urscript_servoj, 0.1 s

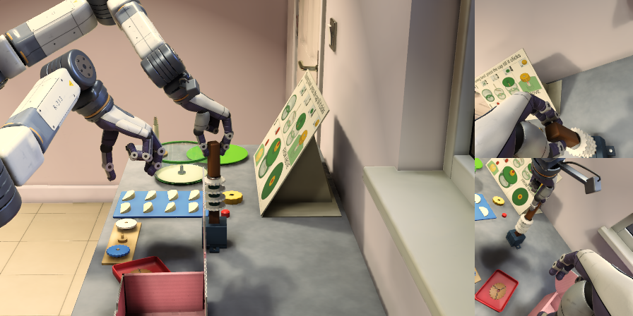R joints 89 53 -69 132 73 -83 53, 448 -126 267, 0 0 -100, 90 43 0, 58, tips 15 10 124, 24 83 126, 7 83 125, -10 40 66, -21 39 59. L joints 120 21 -120 99 78 -76 104, 599 101 229, 0 0 -100, -89 -46 -1, 18, tips 15 -30 124, 24 -62 125, 6 -63 125, -10 -43 56, -22 -41 51. Torso joints 692. Base. Camera 622 -1368 736, 2 94 -34, 100 -2 0
servoj([1.5506, 0.9218, -1.2125, 2.3014, 1.2711, -1.4450, 0.9267]) # right
rq_move(101) # right
set_thumb([0.015, 0.010, 0.124]) # right
set_index([0.024, 0.083, 0.126]) # right
set_middle([0.007, 0.083, 0.125]) # right
set_ring([-0.010, 0.040, 0.066]) # right
set_little([-0.021, 0.039, 0.059]) # right
servoj([2.0927, 0.3735, -2.0947, 1.7220, 1.3569, -1.3238, 1.8228]) # left
rq_move(208) # left
set_thumb([0.015, -0.030, 0.124]) # left
set_index([0.024, -0.062, 0.125]) # left
set_middle([0.006, -0.063, 0.125]) # left
set_ring([-0.010, -0.043, 0.056]) # left
set_little([-0.022, -0.041, 0.051]) # left
set_torso([0.692])
set_base([0.000, 0.000, 0.0000])

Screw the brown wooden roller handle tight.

servoj([1.5495, 0.9219, -1.2138, 2.3022, 1.2689, -1.4448, 0.9271]) # right
set_index([0.024, 0.084, 0.126]) # right
set_middle([0.006, 0.084, 0.125]) # right
set_little([-0.022, 0.039, 0.059]) # right
servoj([2.0787, 0.5395, -2.0766, 1.8040, 1.2918, -1.0258, 1.3445]) # left
rq_move(247) # left
set_thumb([0.017, -0.051, 0.117]) # left
set_index([0.022, -0.051, 0.122]) # left
set_middle([0.006, -0.053, 0.121]) # left
set_ring([-0.010, -0.043, 0.055]) # left
set_little([-0.021, -0.041, 0.052]) # left
set_base([0.000, 0.000, -0.0001])
